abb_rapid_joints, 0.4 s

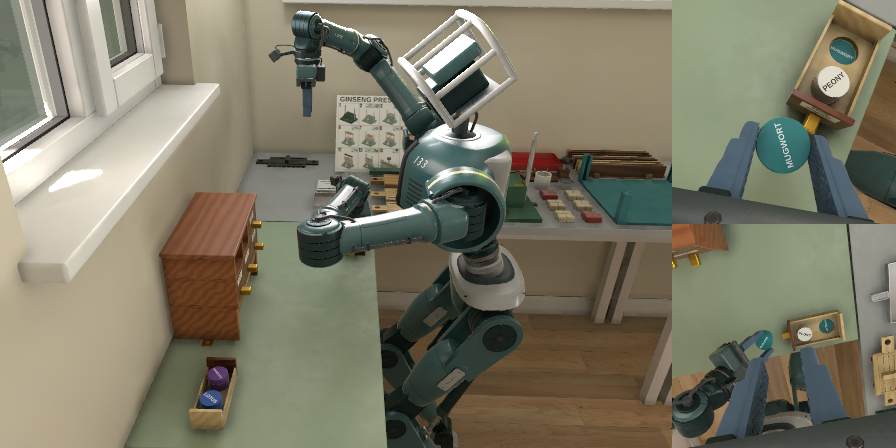R joints 139 30 -99 85 -49 108 -122, 398 -139 430, 1 0 -100, 0 -100 0, 27. L joints 88 24 -96 131 64 -58 39, 302 -64 117, 14 -54 -83, -97 -26 1, 40. Torso joints 349. Base. Camera 291 1267 851, 2 -88 -47, -100 -3 1
T_ROB_R: MoveAbsJ [138.5,30.5,-99.4,85.1,-49.5,108.4,-122.1], vmax, fine, tool0;
T_ROB_R: g_MoveTo 27.5;
T_ROB_L: MoveAbsJ [88.4,24.5,-96.2,131.0,64.4,-57.8,38.5], vmax, fine, tool0;
T_ROB_L: g_MoveTo 40.4;
Set_torso [349.3];
Set_base [0.0,0.0,0.0];

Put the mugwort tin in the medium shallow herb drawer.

T_ROB_R: MoveAbsJ [138.5,30.5,-99.4,85.2,-49.4,108.4,-122.1], vmax, fine, tool0;
T_ROB_L: MoveAbsJ [87.6,4.3,-95.1,117.8,62.3,-60.3,45.0], vmax, fine, tool0;
T_ROB_L: g_MoveTo 31.3;
